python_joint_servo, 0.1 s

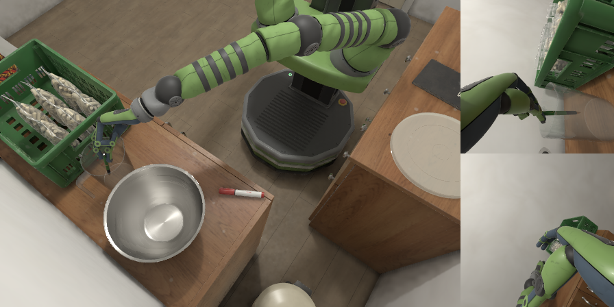R joints -15 -42 -16 141 -31 -5 90, 443 -302 1241, 71 71 -3, 70 -71 -4, 118, tips 15 -28 141, 23 110 144, 6 110 144. L joints -31 74 -11 35 -12 10 -41, 935 -173 958, 74 10 -66, -40 86 -31, 0, tips 17 -36 146, 15 -57 144, 7 -35 68. Torso joints 345. Camera 1039 326 1696, -37 -29 -88, -60 80 -1
right.servo_j([-0.264, -0.732, -0.282, 2.455, -0.537, -0.080, 1.576])
right.gripper.move(0.118)
right.move_thumb(0.015, -0.028, 0.141)
right.move_index(0.023, 0.110, 0.144)
right.move_middle(0.006, 0.110, 0.144)
left.servo_j([-0.535, 1.294, -0.197, 0.614, -0.205, 0.177, -0.722])
left.gripper.move(0.000)
left.move_thumb(0.017, -0.036, 0.146)
left.move_index(0.015, -0.057, 0.144)
left.move_middle(0.007, -0.035, 0.068)
torso.move(0.345)

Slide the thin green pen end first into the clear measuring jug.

right.servo_j([-0.265, -0.733, -0.282, 2.455, -0.537, -0.080, 1.576])
left.servo_j([-0.512, 1.334, -0.165, 0.581, -0.209, 0.179, -0.744])
left.move_thumb(0.017, -0.042, 0.145)
left.move_index(0.016, -0.049, 0.141)
left.move_middle(0.007, -0.035, 0.067)
